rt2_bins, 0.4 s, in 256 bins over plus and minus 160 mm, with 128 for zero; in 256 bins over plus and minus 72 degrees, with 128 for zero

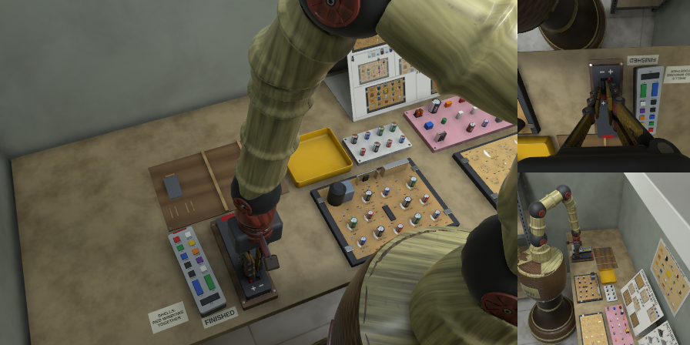R 371 -127 67, 0 0 -100, 83 56 0, 10. Base. Camera 290 287 957, 11 -59 -80, -98 -21 2

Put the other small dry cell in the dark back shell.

0 127 128 127 128 128 128 239 128 128 128
